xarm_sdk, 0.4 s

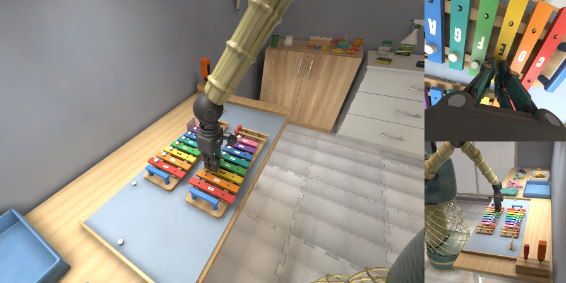R 687 -69 71, 0 0 -100, -13 99 0, 9. Base. Camera 371 293 581, 50 -58 -64, -78 -62 -5
arm.set_servo_cartesian([686.6, -69.2, 71.4, -179.9, -0.3, -172.5])
arm.set_gripper_position(67)
base.move(0.0, 0.0, 0.0)

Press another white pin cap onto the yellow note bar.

arm.set_servo_cartesian([686.7, -69.5, 71.1, -179.9, -0.4, -172.6])
arm.set_gripper_position(170)
